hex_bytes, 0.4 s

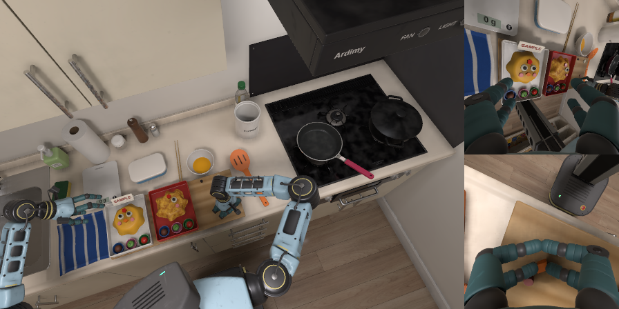R -75 1174 324, 9 99 -10, -74 0 -67, 0, tips 19 -6 107, 19 6 107, -19 13 108, -19 -12 108. L -561 951 268, 47 85 24, 75 -53 39, 86, tips 19 51 131, 19 -51 131, -19 -51 131, -19 51 131. Base. Camera 2061, -5 89 45, 100 5 0

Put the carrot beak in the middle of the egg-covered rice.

82D8026FF800800800FFF8007F581680082782A80082081B8007D581C80080080080080080039C800800800800800800800800800800800800800800800
